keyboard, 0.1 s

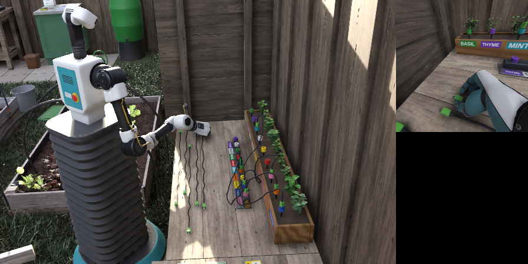R -29 1050 1986, -1 76 65, 100 0 2, 11, tips 15 29 124, 15 65 125, 6 44 74, -10 40 66, -22 39 59. Base. Camera 1066, -3 47 88, 100 6 0

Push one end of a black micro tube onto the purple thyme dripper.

> d1
